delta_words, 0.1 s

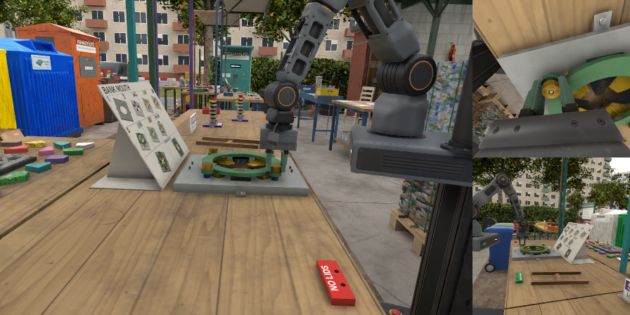R 116 237 807, -1 100 0, -100 -1 6, 27. Base. Camera 302, 1 26 97, 100 -3 0

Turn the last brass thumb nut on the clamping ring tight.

R right 0 cw 28 close 8 B500500500
